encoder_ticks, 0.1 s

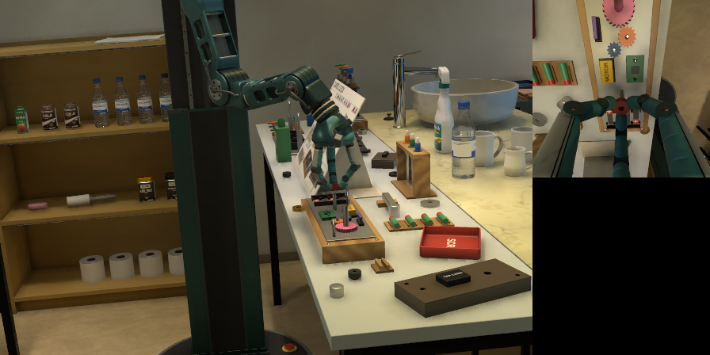R joints -38 12 91 14 -65 158, 407 290 929, 0 0 -100, -52 -85 0, 20, tips 0 -18 152, 16 9 152, -16 9 152. Torso joints 827. Base. Camera 1949 59 1373, -96 5 -26, 7 100 -7
1611,2189,3078,2207,1303,3849,20,0,-18,152,16,9,152,-16,9,152,827,0,0,2048

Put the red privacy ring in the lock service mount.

1612,2186,3074,2209,1312,3847,5,0,-11,149,7,4,148,-6,4,147,827,0,0,2048
